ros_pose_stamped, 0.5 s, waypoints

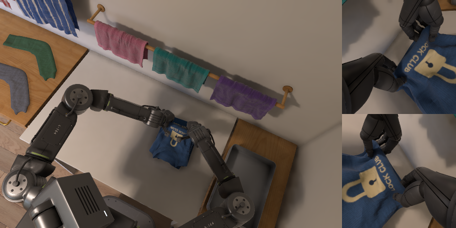R 573 -146 885, -10 -3 -99, 89 44 -10, 5, tips 13 35 103, 15 53 105, 3 52 105, -11 49 103, -24 47 92. L 567 -34 886, -11 1 -99, -96 27 11, 1, tips 18 -37 102, 17 -53 106, 3 -49 105, -11 -45 102, -23 -46 91. Base. Camera 118 -180 1999, 41 12 -90, 44 -90 8
right_pose: {position: {x: 0.5732, y: -0.1461, z: 0.8853}, orientation: {x: -0.529, y: -0.847, z: 0.037, w: 0.034}}
right_gripper: {position: 0.0049}
right_thumb: {thumb_x: 0.0128, thumb_y: 0.0351, thumb_z: 0.1027}
right_index: {index_x: 0.0153, index_y: 0.0533, index_z: 0.1055}
right_middle: {middle_x: 0.0034, middle_y: 0.0519, middle_z: 0.1050}
right_ring: {ring_x: -0.0108, ring_y: 0.0486, ring_z: 0.1028}
right_little: {little_x: -0.0235, little_y: 0.0473, little_z: 0.0920}
left_pose: {position: {x: 0.5666, y: -0.0343, z: 0.8856}, orientation: {x: 0.603, y: -0.796, z: -0.037, w: 0.040}}
left_gripper: {position: 0.0012}
left_thumb: {thumb_x: 0.0182, thumb_y: -0.0371, thumb_z: 0.1021}
left_index: {index_x: 0.0166, index_y: -0.0528, index_z: 0.1055}
left_middle: {middle_x: 0.0030, middle_y: -0.0491, middle_z: 0.1045}
left_ring: {ring_x: -0.0111, ring_y: -0.0453, ring_z: 0.1023}
left_little: {little_x: -0.0227, little_y: -0.0459, little_z: 0.0914}
base: {forward: 0.0000, left: 0.0000, turn_left: 0.000}

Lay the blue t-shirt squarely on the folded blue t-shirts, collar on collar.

right_pose: {position: {x: 0.5838, y: -0.1447, z: 0.8753}, orientation: {x: -0.532, y: -0.845, z: 0.042, w: 0.039}}
right_gripper: {position: 0.0000}
right_thumb: {thumb_x: 0.0166, thumb_y: 0.0600, thumb_z: 0.0889}
right_index: {index_x: 0.0172, index_y: 0.0351, index_z: 0.0987}
right_middle: {middle_x: 0.0038, middle_y: 0.0425, middle_z: 0.1010}
right_ring: {ring_x: -0.0109, ring_y: 0.0468, ring_z: 0.1020}
left_pose: {position: {x: 0.5767, y: -0.0325, z: 0.8746}, orientation: {x: 0.603, y: -0.796, z: -0.042, w: 0.043}}
left_gripper: {position: 0.0000}
left_thumb: {thumb_x: 0.0165, thumb_y: -0.0600, thumb_z: 0.0891}
left_index: {index_x: 0.0167, index_y: -0.0333, index_z: 0.0976}
left_middle: {middle_x: 0.0036, middle_y: -0.0416, middle_z: 0.1009}
left_ring: {ring_x: -0.0108, ring_y: -0.0451, ring_z: 0.1022}
left_little: {little_x: -0.0226, little_y: -0.0459, little_z: 0.0914}
base: {forward: 0.0002, left: 0.0002, turn_left: 0.000}
